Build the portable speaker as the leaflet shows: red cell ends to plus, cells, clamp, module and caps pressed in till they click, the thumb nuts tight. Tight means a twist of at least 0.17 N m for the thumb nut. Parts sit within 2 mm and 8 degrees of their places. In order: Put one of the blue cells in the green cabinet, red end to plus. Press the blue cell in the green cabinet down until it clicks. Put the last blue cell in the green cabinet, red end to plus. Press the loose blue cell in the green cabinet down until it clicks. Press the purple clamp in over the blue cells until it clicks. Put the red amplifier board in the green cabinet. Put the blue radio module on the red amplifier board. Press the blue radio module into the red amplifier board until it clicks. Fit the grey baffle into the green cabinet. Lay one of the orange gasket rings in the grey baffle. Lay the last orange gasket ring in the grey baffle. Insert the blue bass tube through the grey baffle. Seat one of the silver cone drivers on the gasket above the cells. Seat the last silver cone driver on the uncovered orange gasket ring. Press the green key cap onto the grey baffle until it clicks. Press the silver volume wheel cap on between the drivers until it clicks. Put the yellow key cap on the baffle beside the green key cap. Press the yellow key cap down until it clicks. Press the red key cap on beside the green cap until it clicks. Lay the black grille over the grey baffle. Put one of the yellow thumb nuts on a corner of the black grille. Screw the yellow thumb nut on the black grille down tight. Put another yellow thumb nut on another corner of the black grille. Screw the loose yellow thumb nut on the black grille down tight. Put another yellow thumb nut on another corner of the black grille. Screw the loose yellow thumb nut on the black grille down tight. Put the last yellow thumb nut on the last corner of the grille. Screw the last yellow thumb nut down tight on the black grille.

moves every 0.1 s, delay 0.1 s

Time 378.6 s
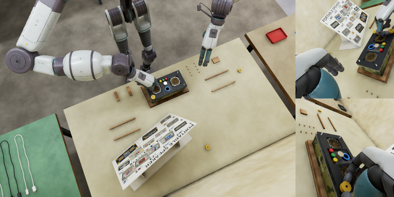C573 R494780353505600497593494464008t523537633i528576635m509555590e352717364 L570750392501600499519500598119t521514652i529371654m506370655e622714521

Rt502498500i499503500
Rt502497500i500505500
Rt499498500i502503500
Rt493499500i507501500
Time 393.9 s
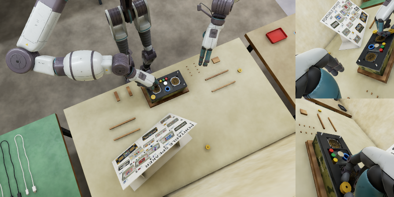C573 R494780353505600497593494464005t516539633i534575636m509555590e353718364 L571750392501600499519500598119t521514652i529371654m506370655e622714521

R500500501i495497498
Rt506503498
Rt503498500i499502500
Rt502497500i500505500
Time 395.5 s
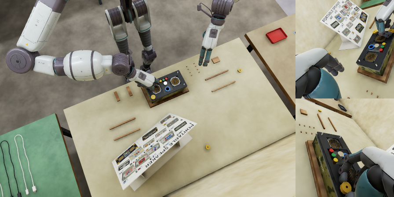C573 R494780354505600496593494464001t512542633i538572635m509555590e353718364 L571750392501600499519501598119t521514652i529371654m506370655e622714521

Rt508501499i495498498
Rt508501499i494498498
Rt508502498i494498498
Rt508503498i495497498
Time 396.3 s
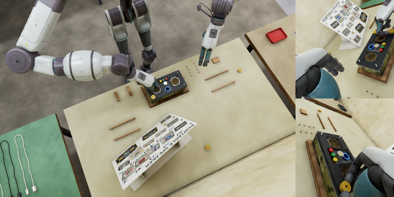C573 R494780353505600497593494464009t524536633i526577636m509555590e352718364 L570750392501600499519500598119t521514652i529371654m506370655e622714521

Rt497499500i504503500
Rt491501500i509499500
Rt486503500i512496500
Rt487504500i510494500
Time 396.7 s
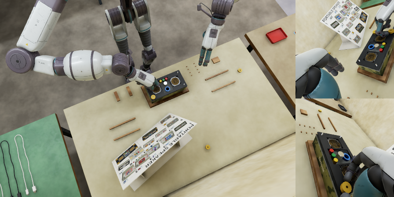C573 R494780354505600497593494464013t520534633i531581636m509555590e353718364 L571750392501600499519501598119t521514652i529371654m506370655e622714521

Rt494505499i505494499
Rt501506499i500494499
Rt504507499i496493498
Rt505505500
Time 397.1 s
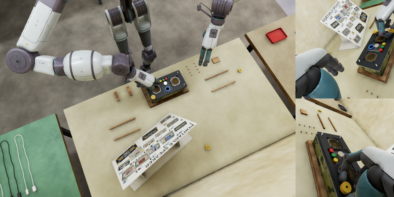C573 R494780354505600496593494464002t510541632i540572635m509555590e353718364 L571750392501600499519501598119t521514652i529371654m506370655e622714521

Rt504503500i496496499
Rt505502499i496497498
Rt506501499i495498498
Rt507501499i494498498
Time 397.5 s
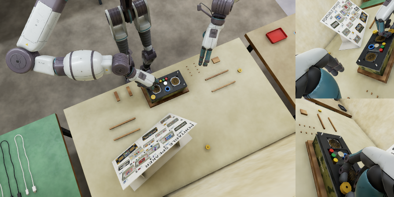C573 R494780354505600496593494464002t513541633i537573636m509555590e353718364 L571750392501600499519501598119t521514652i529371654m506370655e622714521

Rt508501499i494498498
Rt508502498i494498498
Rt508503498i495497498
Rt507503498i496496498
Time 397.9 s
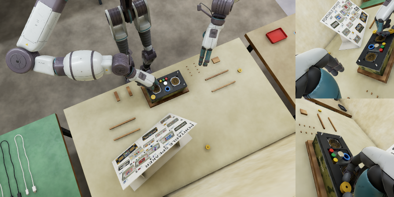C573 R494780353505600496593494464007t519538633i531576636m509555590e353718364 L571750392501600499519500598119t521514652i529371654m506370655e622714521

Rt504499500i498500500
Rt502498500i499503500
Rt501497500i500505500
Rt499498499i502503499
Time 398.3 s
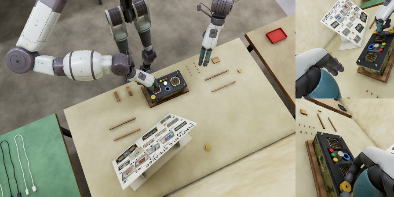C573 R494780353505600497593494464010t524536633i526578636m509555590e352718364 L570750392501600499519500598119t521514652i529371654m506370655e622714521

Rt493499500i507501500
Rt488502500i512497500
Rt486504500i512494500
Rt491505500i507494500
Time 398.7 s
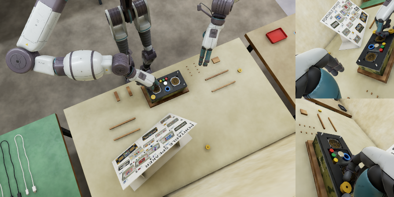C573 R494780354505600497593494464012t517534633i534580636m509555590e353718364 L571750392501600499519501598119t521514652i529371654m506370655e622714521

Rt498506499i501494499
Rt503507499i497493498
Rt505507499i496493498
Rt505503500i497496499
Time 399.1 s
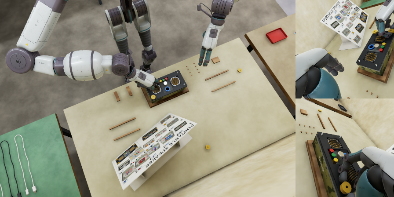C573 R494780354505600496593494464001t510542632i539572635m509555590e353718364 L571750392501600499519501598119t521514652i529371654m506370655e622714521

Ri496497499
Rt506501499i496498498
Rt507501499i495498498
Rt508501499i494498498
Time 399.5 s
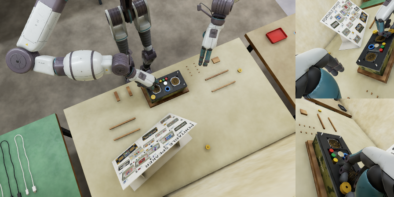C573 R494780353505600496593494464003t513541633i537573636m509555590e353718364 L571750392501600499519501598119t521514652i529371654m506370655e622714521

Rt509501499i494498498
Rt508502498i494497498
Rt508503498i496497498
Ri497496498
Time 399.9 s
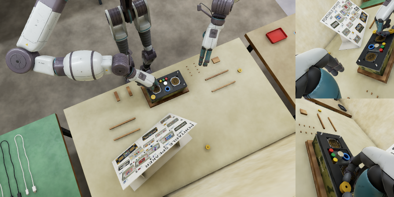C573 R494780353505600497593494464007t520538633i530576636m509555590e353718364 L571750392501600499519500598119t521514652i529371654m506370655e622714521

Rt503498500i498502500
Rt502497500i499504500
Rt501497500i501504500
Rt496499500i506502500
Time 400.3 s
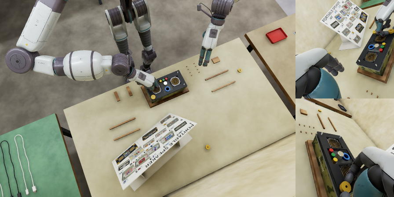C573 R494780353505600497593494464011t524535633i526579636m509555590e353718364 L570750392501600499519500598119t521514652i529371654m506370655e622714521

Rt490501500i511499500
Rt486503500i513495500
Rt489505500i509494500
Rt495505500i503494499
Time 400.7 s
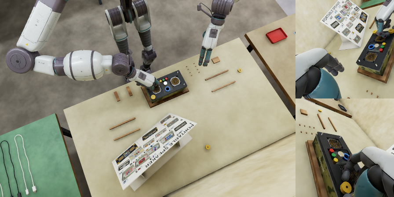C573 R494780354505600497593494464011t514535633i537579636m509555590e353718364 L571750392501600499519501598119t521514652i529371654m506370655e622714521

Rt501506499i498494498
Rt505507499i496493498
Rt505505499i496495499
Rt504503499
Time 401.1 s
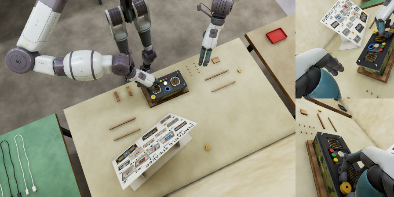C573 R494780354505600496593494464001t511542632i539572635m509555590e353718364 L571750392501600499519501598119t521514652i529371654m506370655e622714521

Rt505502499i496498499
Rt506501499i495498498
Rt507501499i494499498
Rt508501499i494498498
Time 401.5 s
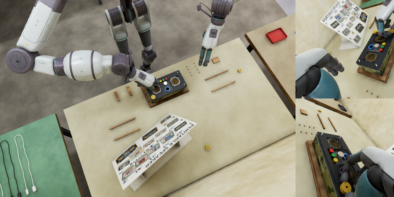C573 R494780354505600497593494464003t513541633i536573636m509555590e353718364 L571750392501600499519501598119t521514652i529371654m506370655e622714521

Rt509502498i495498498
Rt508503498i495497498
Rt507503498
Rt503499500i497500500
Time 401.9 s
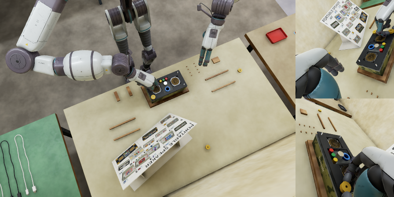C573 R494780353505600497593494464007t522538633i528577636m509555590e352718364 L570750392501600499519500598119t521514652i529371654m506370655e622714521

R501500501t502498500i499503500
Rt501497500i500505500
Rt498498500i503503500
Rt492500500i508500500
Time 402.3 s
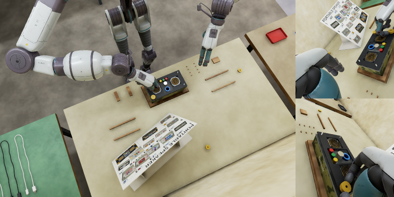C573 R494780354505600497593494464012t524535633i527580635m509555590e353718364 L571750392501600499519500598119t521514652i529371654m506370655e622714521

Rt487502500i512496500
Rt487504500i512494500
Rt493505500i507494500
Rt499506499i500494499
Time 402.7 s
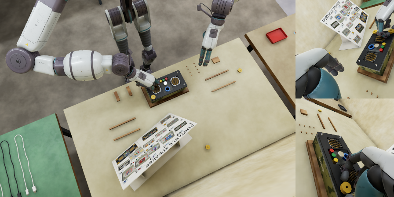C573 R494780354505600497593494464008t510537633i540576636m509555590e353718364 L571750392501600499519501598119t521514652i529371654m506370655e622714521

Rt504507499i496494498
Rt505506499i496494498
Rt505503500i497496499
Ri496497498
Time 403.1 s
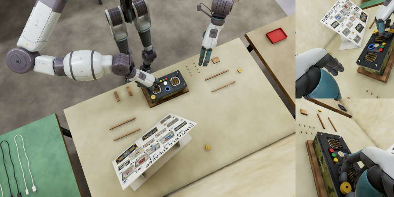C573 R494780354505600496593494464000t511542633i539572635m509555590e353718364 L571750392501600499519501598119t521514652i529371654m506370655e622714521

Rt506501499i495498498
Rt507501499i494498498
Rt508500499i494498498
Rt509501499i495497498
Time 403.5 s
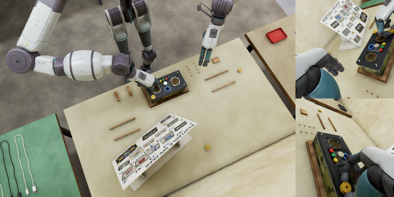C573 R494780353505600497593494464004t515540633i534575636m509555590e353718364 L571750392501600499519500598119t521514652i529371654m506370655e622714521

Rt509502499i495497498
Rt508503498i496496498
Ri497496498
Rt502499499i498502499
